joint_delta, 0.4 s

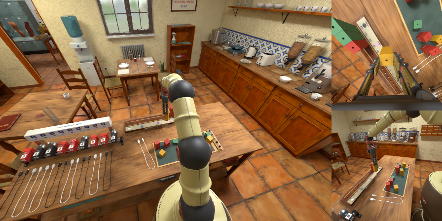R joints 29 34 20 65 0 62 -68, 655 -340 219, -2 1 -100, -63 78 2, 39. Torso joints 250. Base. Camera 45 137 947, 57 -45 -69, -61 -79 0

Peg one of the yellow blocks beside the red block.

R518677436326497545233491 B500500500
